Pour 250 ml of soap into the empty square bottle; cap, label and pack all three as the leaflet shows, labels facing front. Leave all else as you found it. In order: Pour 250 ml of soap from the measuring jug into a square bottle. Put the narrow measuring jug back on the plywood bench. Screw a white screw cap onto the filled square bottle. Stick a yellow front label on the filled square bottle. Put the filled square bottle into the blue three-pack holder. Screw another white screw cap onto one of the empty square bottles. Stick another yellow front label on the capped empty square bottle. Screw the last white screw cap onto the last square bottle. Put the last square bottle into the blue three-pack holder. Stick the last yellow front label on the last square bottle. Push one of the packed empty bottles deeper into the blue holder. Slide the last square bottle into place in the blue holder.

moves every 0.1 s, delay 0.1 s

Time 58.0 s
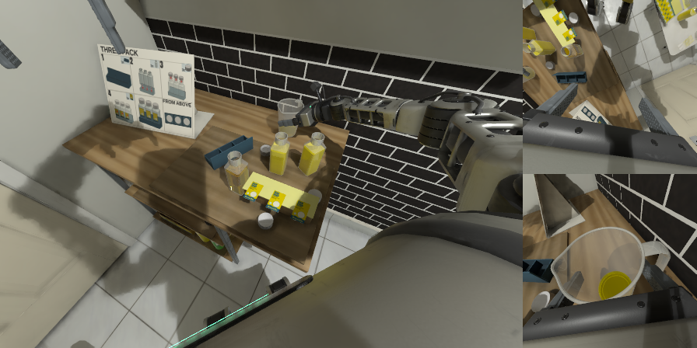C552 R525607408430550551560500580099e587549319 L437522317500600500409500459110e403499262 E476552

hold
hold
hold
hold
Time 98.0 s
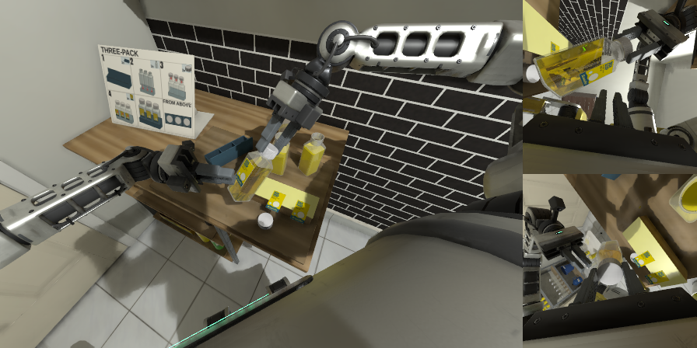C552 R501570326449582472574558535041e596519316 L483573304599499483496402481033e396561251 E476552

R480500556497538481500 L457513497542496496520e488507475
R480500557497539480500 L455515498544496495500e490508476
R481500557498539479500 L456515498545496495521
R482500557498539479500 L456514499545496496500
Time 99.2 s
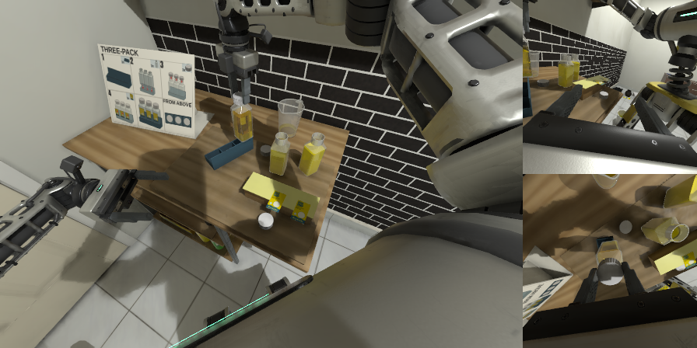C552 R484570376499600500570501429041e538508328 L443585302600500498498500400094e391569233 E476552

hold
R497500503500500499500
R494502506
R493505507
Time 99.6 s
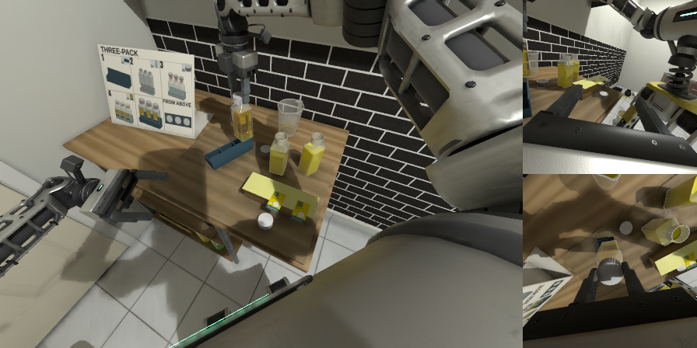C552 R483570377500600500570500429041e536510328 L443585302600500498498500400094e391568233 E476552

R494508505
R497513503501500500500
R499518501
R500523501
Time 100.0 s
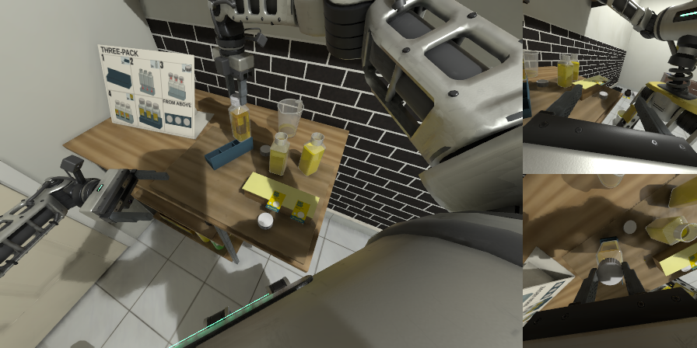C552 R482572379500600500570500429041e532513329 L443585303600500498498500400094e391569234 E476552

R500527501
R499529501
R501508501
R500501498
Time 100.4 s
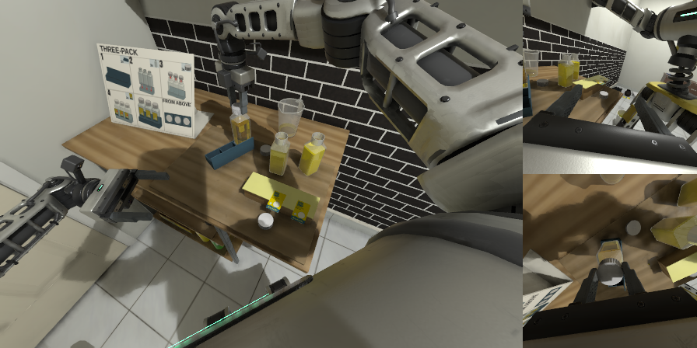C552 R482581379500600501570500429042e533516329 L443585302600500498498500400094e391568233 E476552

hold
hold
hold
hold
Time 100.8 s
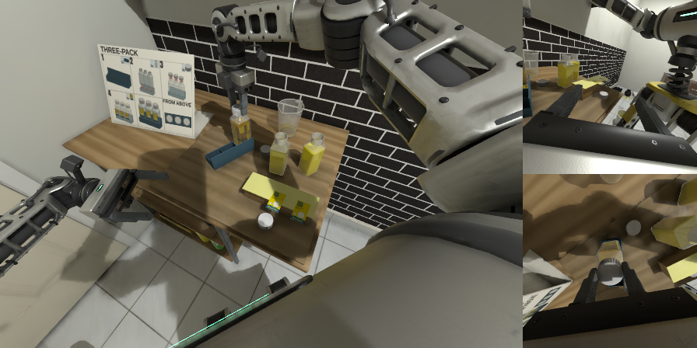C552 R482581379500600501570500429042e533516329 L443585302600500498498500400094e391568233 E476552

hold
R500506500
R500512500
R500513500
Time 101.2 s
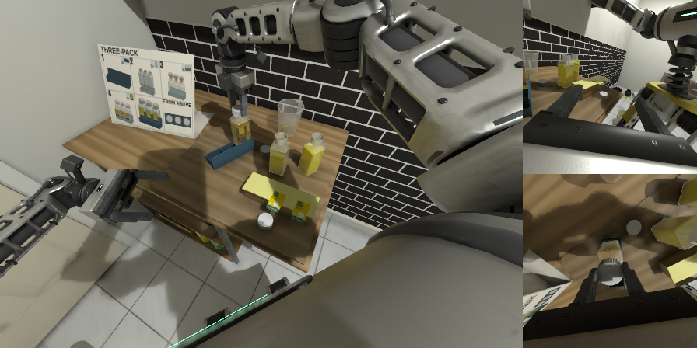C552 R482584379500600501570500429042e533517329 L443585302600500498498500400094e391568233 E476552

R500508500500500500516
hold
R500501500
R500501500
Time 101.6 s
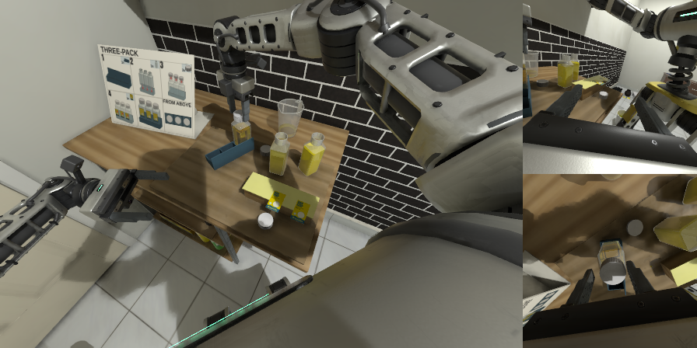C552 R482586379500600501570500429058e532518329 L443585302600500498498500400094e391568233 E476552

hold
hold
hold
R501486497500498500500
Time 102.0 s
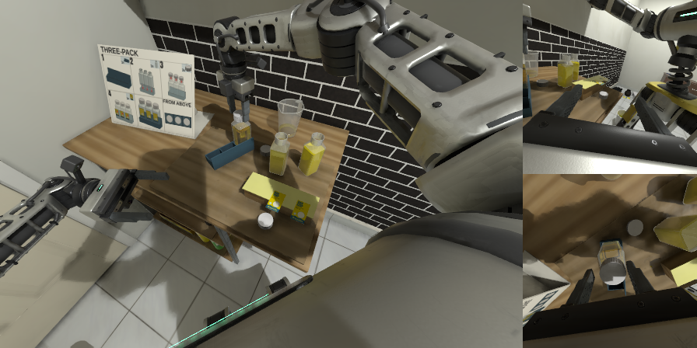C552 R482586379500600501570500429058e532519329 L443585302600500498498500400094e391568233 E476552

R502474492500495500503
R505478479500485500500
R510492465500474499500
R522502466499468499500
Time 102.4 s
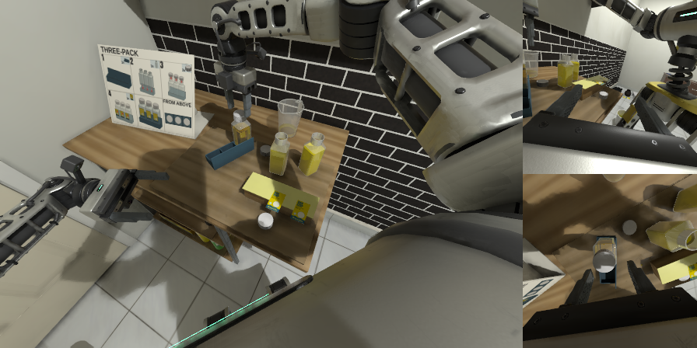C552 R483579373500600501580500441061e538513329 L443585302600500498498500400094e391568233 E476552

R534507476499466500500
R534518490499466500500
R527529502499466500500
R519539511499466500500e508521504
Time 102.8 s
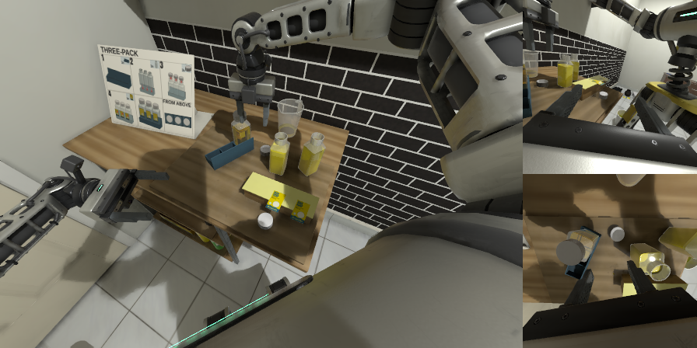C552 R497586365500600501600500492061e557512330 L443585302600500498498500400094e391568233 E476552

R516543515499466500500e501523504
R515546516500465500500
R515546516500466500500
R510532512500477500500
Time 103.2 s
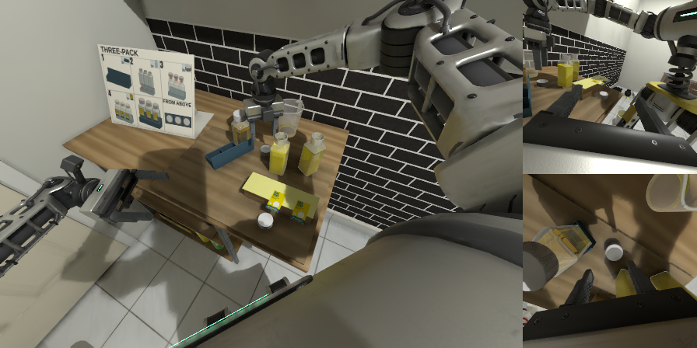C552 R503605372500600500591500541061e557523331 L443585302600500498498500400094e391568233 E476552

R504513505501490500500
hold
hold
R499513499
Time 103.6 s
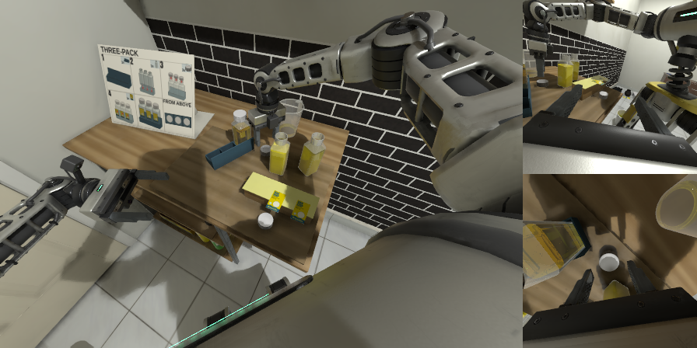C552 R504608373500600500587500549061e557525332 L443585302600500498498500400094e391568233 E476552

R498526499499500500500
R498530498
R499523499500500500493
R500514500
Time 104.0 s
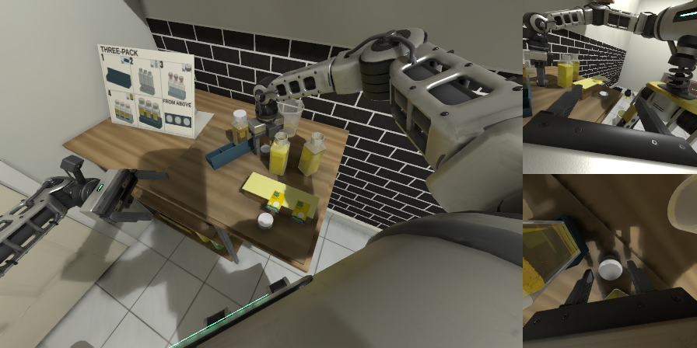C552 R504619372500600499587500549054e554532332 L443585302600500498498500400094e391568233 E476552

R500506501
R500502500
hold
hold
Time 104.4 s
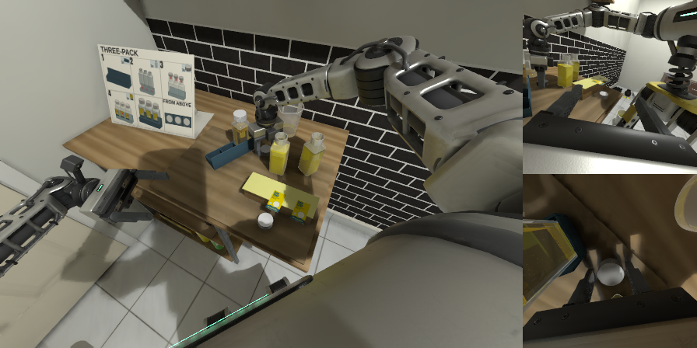C552 R504621372500600500587500549054e553533332 L443585302600500498498500400094e391568233 E476552

R500500500500500500460
R500500500500500500460
R500500500500500500460
R500500500500500500490
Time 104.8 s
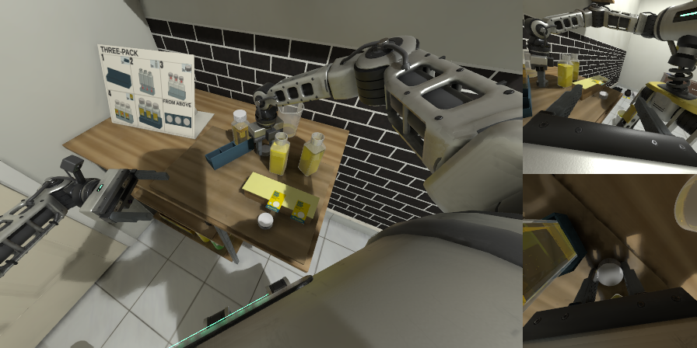C552 R504621372500600500587500549041e553533332 L443585302600500498498500400094e391568233 E476552

R500500500500500500490
R500500500500500500490
hold
hold
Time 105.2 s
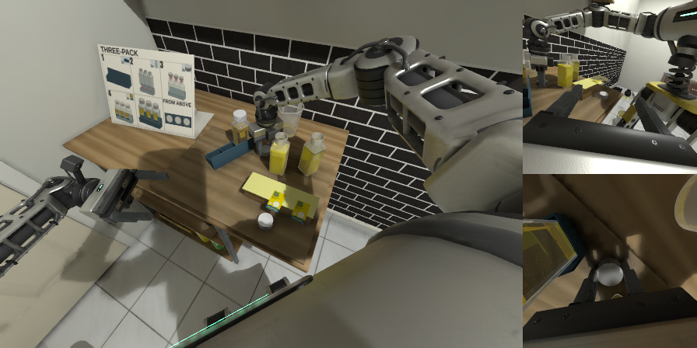C552 R504621372500600500587500549041e553533332 L443585302600500498498500400094e391568233 E476552

R500485500500499500500
R500470500500494500500
R500463500500476500500
R500466500500457500500
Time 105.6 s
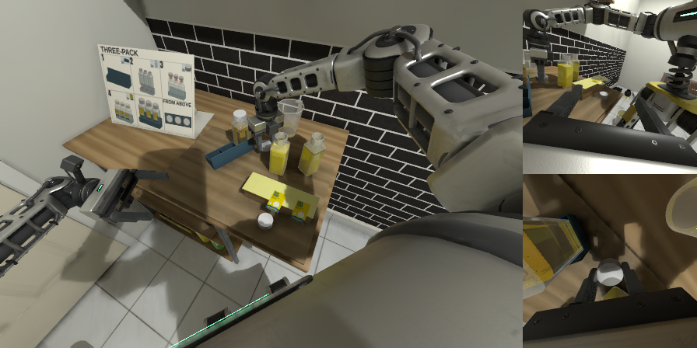C552 R504612372500600500583500556041e555529332 L443585302600500498498500400094e391568233 E476552

R501465500500448500500
R500463500499447500500e507483498
R500464500499447500500e505483498
R500466499500446500500
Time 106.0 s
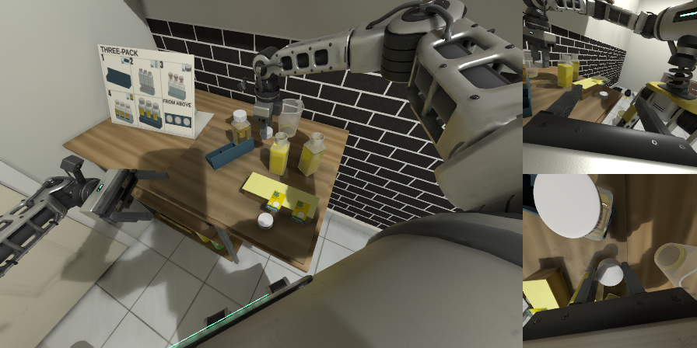C552 R504595373500600500513500599041e559520331 L443585302600500498498500400094e391568233 E476552

R502469497500446500500
R503472496500447500500
R505474492500447500500
R508476486500447500500
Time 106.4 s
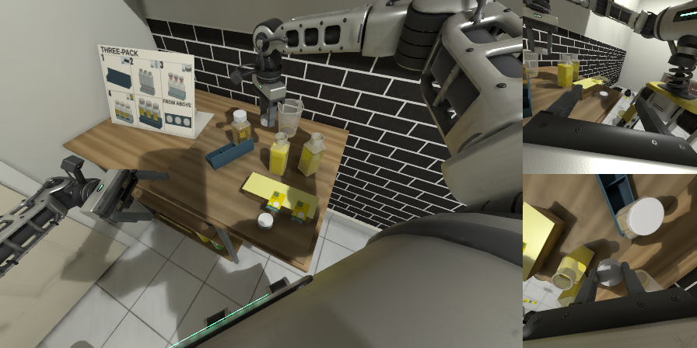C552 R505584371500600500447500585041e562517330 L443586302600500498498500400094e391569233 E476552

R512484479500446500500e523492493
R516494473499446500500e526495492
R518499468499447500500
R518500468500451500500
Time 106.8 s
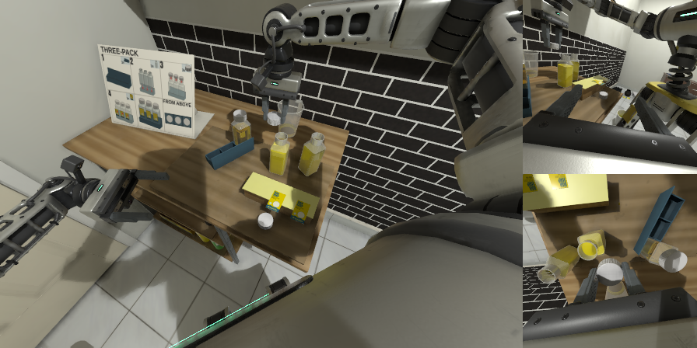C552 R511579361499600500402499522041e572514327 L443586302600500498498500400094e391569233 E476552

R511500479500468500500 L500500500
hold
hold
hold
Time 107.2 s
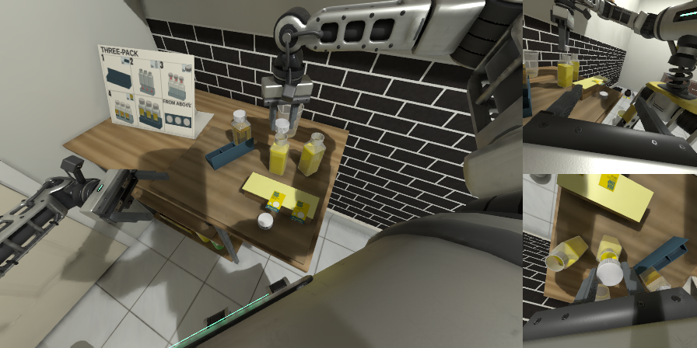C552 R514579354499600500401499484041e580515325 L443586302600500498498500400094e391569233 E476552

R502504492506500500500
R503508486512500500500
R502509489515500502500
R500508497514500503500
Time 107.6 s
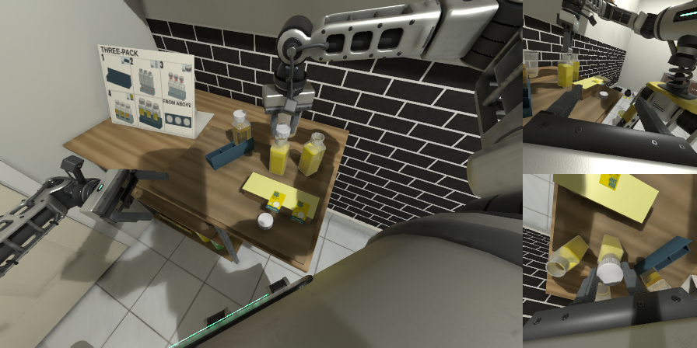C552 R515581351499599511401501484041e583515323 L443586302600500498498500400094e391568233 E476552

R499506502510500502500
R499503503505500501500
R499502504
R500502505
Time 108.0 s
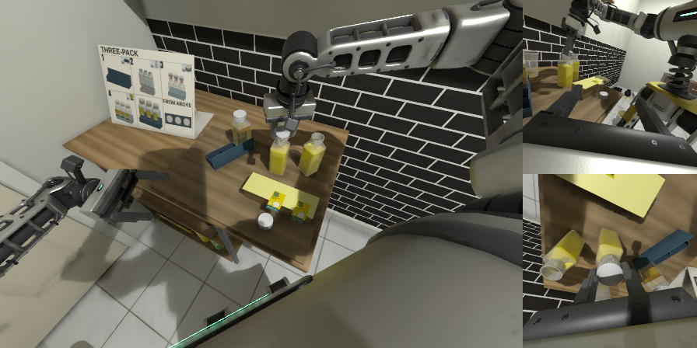C552 R515583352496597524401500484041e586516322 L443586302600500498498500400094e391568233 E476552

R500502504496500499500
R500502502493500498500
R500504500489500498500
R500505499487500498500
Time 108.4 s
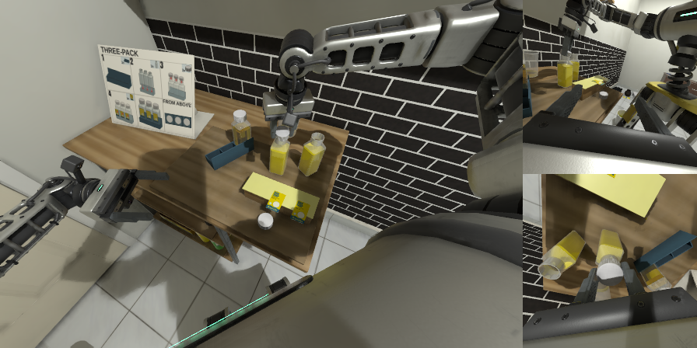C552 R515584353498599516401501484041e584517323 L443586302600500498498500400094e391568233 E476552

R500506499488500499500
R500506499491500499500e491500504
R500504499495500500500
hold
